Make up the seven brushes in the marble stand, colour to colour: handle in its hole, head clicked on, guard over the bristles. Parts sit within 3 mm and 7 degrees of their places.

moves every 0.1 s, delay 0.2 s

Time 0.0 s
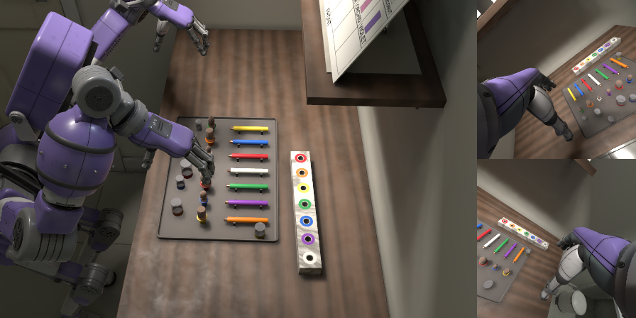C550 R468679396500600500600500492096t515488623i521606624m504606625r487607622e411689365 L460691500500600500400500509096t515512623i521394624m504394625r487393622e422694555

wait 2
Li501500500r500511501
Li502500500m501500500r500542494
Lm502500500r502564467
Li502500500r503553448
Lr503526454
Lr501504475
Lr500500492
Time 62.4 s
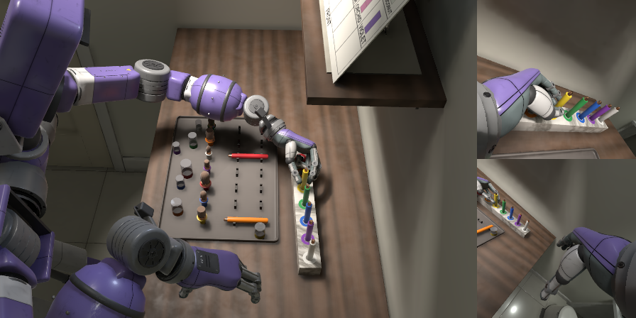C550 R488698344500600500599500513096t515488623i521606624m504606625r487607622e422679285 L538746441508541409400500491011t515469625i524443626m507442626r490457555e438716499

L499492506501502498500t500507500i500491500m500491500r500501504
L498486511503504497500t500510500i500488500m500489500r500501505
L496480516506507494500t500507500i500490500r500501505
L494477517509509492500r500501506
L491478515510510491500r500501505
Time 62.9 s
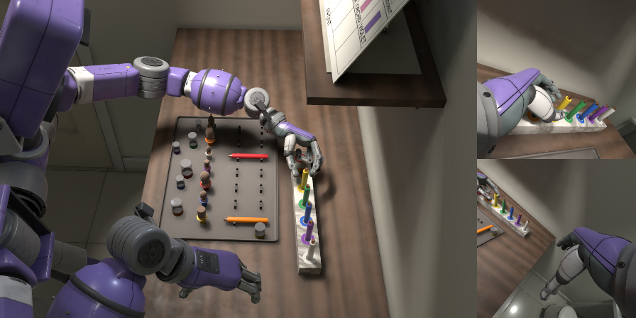C550 R488698344500600500599500513096t515488623i521606624m504606625r487607622e422679285 L537742445506544410400503496029t515476625i524432625m507431626r490458559e438715501

L487480511511511490500r500501505
L484485504510512490500
L483489500510512490500e495490510
L483494496511512490500
L485496493511512490500
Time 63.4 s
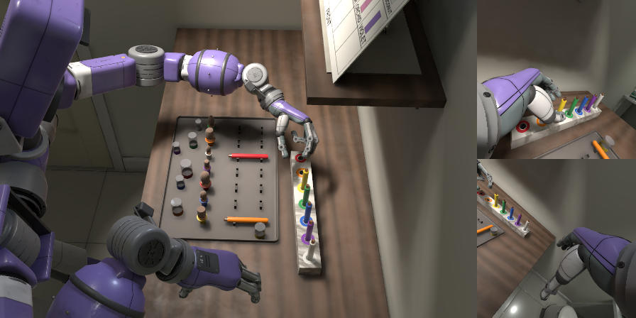C550 R488698345500600500599500513096t515488623i521606624m504606625r487607622e422679285 L530732450498560420404520517034t515478625i524429625m507429626r490460566e436709506

L486499491510512491500
L487500490510512490500
L488502489510511490500
L489502489510511490500
L490502489511512490500
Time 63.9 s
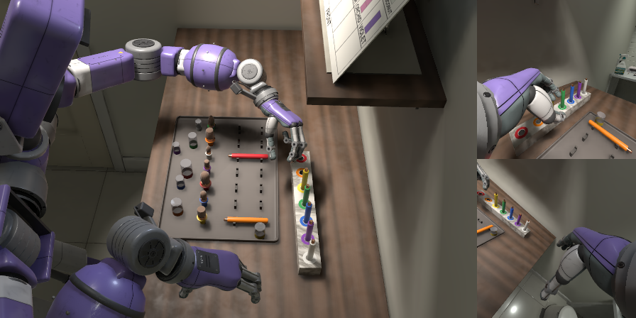C550 R488698344500600500599500513096t515488623i521606624m504606625r487607622e422679285 L522732446495576435416532544034t515478625i524429625m507429626r490460566e434706509

L490502489511512490500
L490503489511512490500
L491504489510511490500
L491504489510511490500
L491504489511512490500
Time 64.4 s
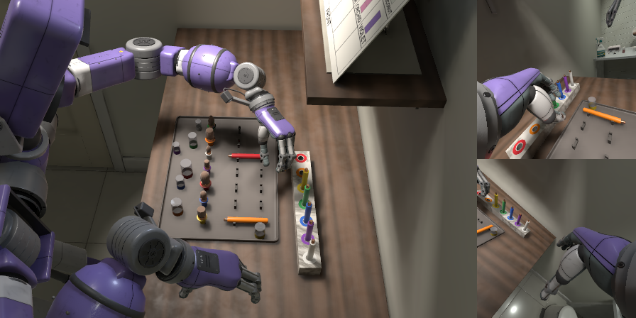C550 R488698344500600500599500513096t515488623i521606624m504606625r487607622e422679285 L517734442498587451433535565034t515478625i524429625m507429626r490460566e435705509

L491504489511512490500
L490505488510511490500e504493499
L490506488510511490500
L490506489511511490500
L490506487511512490500
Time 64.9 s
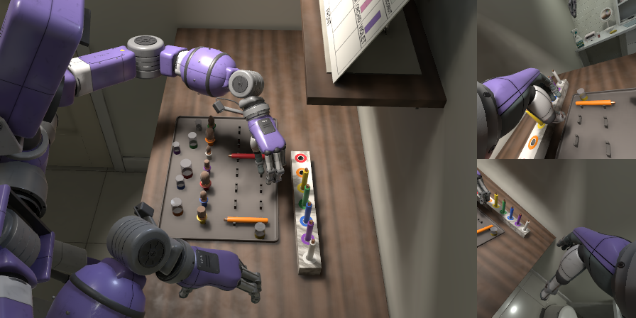C550 R488698344500600500599500513096t515488623i521606624m504606625r487607622e422679285 L513737436507595468455531583034t515478625i524429625m507429626r490460566e436703508

L490507487510511491500
L489508486510511490500
L488509485511512490500
L487510483511512490500
L485512482510511491500
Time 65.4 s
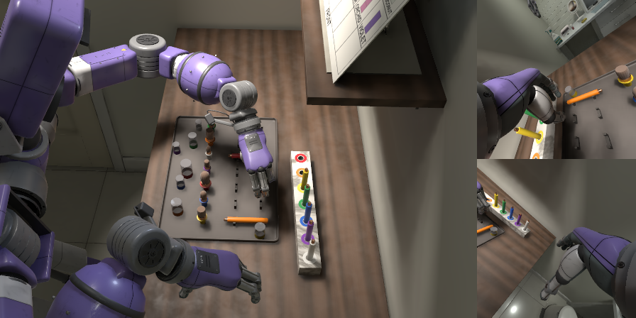C550 R488698345500600500599500513096t515488623i521606624m504606625r487607622e422679285 L508741430520597485479519596034t515478625i524429625m507429626r490460566e438702507

L484514481509510491500
L484516480509510491500
L486514483507508493500
L490511488505506495500
L494506494503503498500
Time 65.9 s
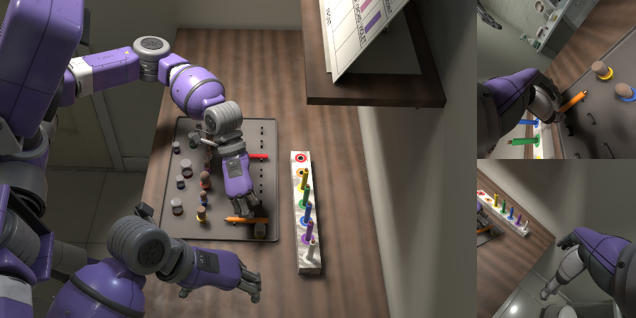C550 R488698344500600500599500513096t515488623i521606624m504606625r487607622e422679285 L500748421535594497500503600034t515478625i524429625m507429626r490460566e440702504

L498502497
hold
hold
L500509500t500495500i500503500m499504500e500501500
L500518500500501500500t500493500i500505500m499506500
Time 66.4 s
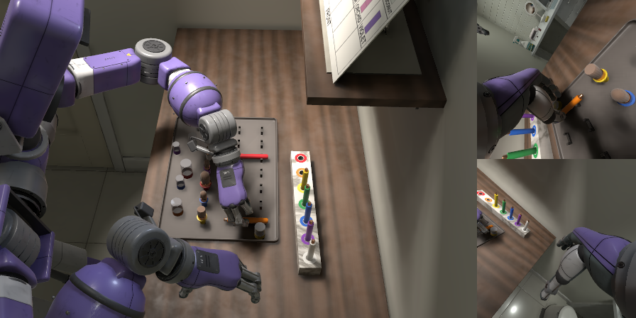C550 R488698344500600500599500513096t515488623i521606624m504606625r487607622e422679285 L498750418537593499504500600034t515478625i524429625m507429626r490460566e441703503

L500520500i500505500m500506500
L500518500t500494500i500505500m500506500
L500511501t500495500i500505500m500506500
Lt500494500i500505500m500506500
Lt500494499i500505500m500506499
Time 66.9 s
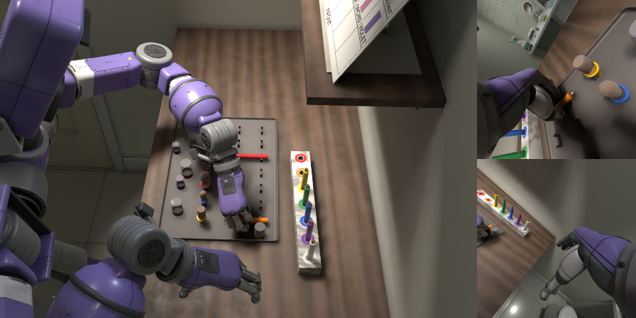C550 R488698344500600500599500513096t515488623i521606624m504606625r487607622e422679285 L498758418537593498505500600018t515469625i524435625m506437626r490460566e441706502

L500501500t500496500i500505500m500506500
Lt500499500i500505500m500501500
Lt500499499i500506500
L500501500500500500500t500499499i500506500m500500499
Lt501492498i500502499m500505498
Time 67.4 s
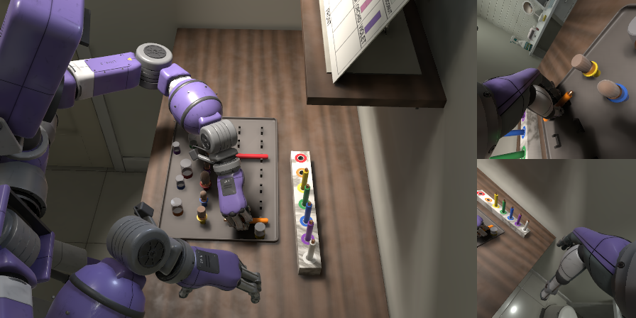C550 R488698344500600500599500513096t515488623i521606624m504606625r487607622e422679285 L498758418537593498505500600011t515468625i524441626m506441626r490460566e441706502

Lt501484496i499505498m500508497r500500498
Lt502476492i498508496m499510496r500500497
L500500501t503476492i498510496m499510496
L500494501499499501500m499511495r500500497
L501486502498498502500t502481494i498508497m500509496r500500497
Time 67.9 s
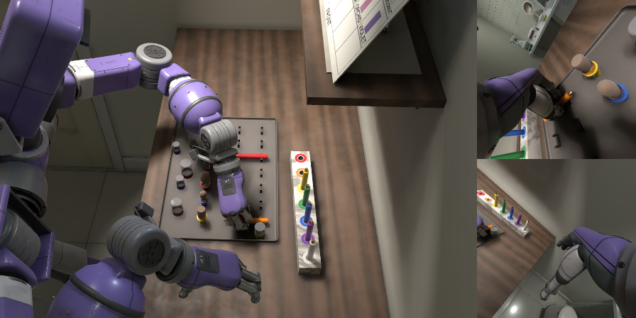C550 R488698345500600500599500513096t515488623i521606624m504606625r487607622e422679285 L498758418537593498505500600008t515466625i524443626m506443626r490460564e441706502

L502480507496496504500t502484495i498507497m500508496
L502478512494493506500r500500497
L504478516491490508500
L507478517490489510500r500499497
L508481517489488511500
